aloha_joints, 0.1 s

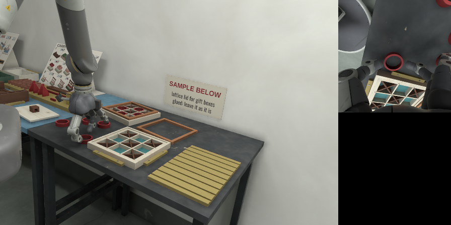R joints -32 27 14 128 -22 24 2, 371 309 23, 6 7 -100, 64 77 9, 55, tips 0 -40 163, 30 121 161, 0 38 164, -30 124 157. Torso joints 701. Camera 175 -613 447, 49 81 -31, 87 -48 11
[-0.559, 0.471, 0.240, 2.236, -0.386, 0.424, 0.042, 0.36, 0.000, -0.040, 0.163, 0.030, 0.121, 0.161, 0.000, 0.038, 0.164, -0.030, 0.124, 0.157, 0.701]

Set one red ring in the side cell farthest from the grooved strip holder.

[-0.555, 0.474, 0.236, 2.241, -0.386, 0.405, 0.045, 0.36, 0.000, -0.040, 0.163, 0.030, 0.124, 0.157, 0.000, 0.038, 0.165, -0.030, 0.124, 0.157, 0.701]
